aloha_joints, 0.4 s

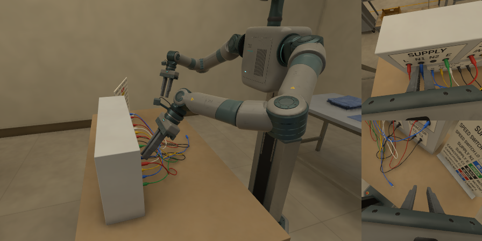R joints 9 65 -5 125 70 -88 5, 493 -420 244, 30 18 -94, 50 -87 -1, 34. L joints 66 41 -80 105 36 -72 69, 730 210 208, 61 -1 -79, 0 -100 1, 11. Torso joints 906. Base. Camera 826 901 646, -30 -87 -40, -95 32 1
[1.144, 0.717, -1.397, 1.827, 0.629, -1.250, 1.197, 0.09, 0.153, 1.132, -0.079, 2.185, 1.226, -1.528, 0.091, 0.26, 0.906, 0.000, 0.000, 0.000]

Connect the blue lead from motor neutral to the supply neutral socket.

[1.150, 0.691, -1.393, 1.761, 0.640, -1.222, 1.165, 0.00, 0.165, 1.127, -0.089, 2.176, 1.224, -1.532, 0.087, 0.26, 0.906, 0.000, 0.000, 0.001]
